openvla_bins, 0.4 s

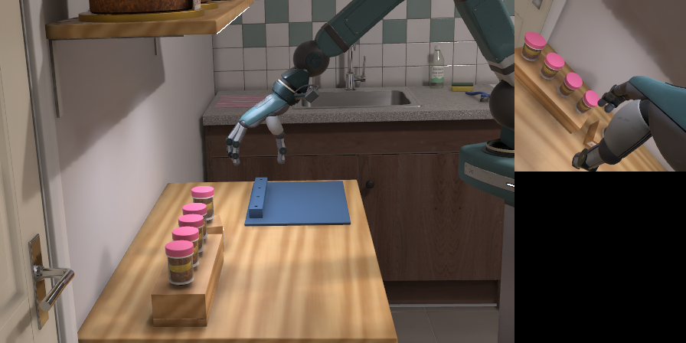R 3 -28 1617, 1 97 26, -100 3 -6, 80, tips 15 -1 124, 21 94 125, 4 95 125. Base. Camera 643, -3 -96 -26

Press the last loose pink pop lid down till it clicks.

done
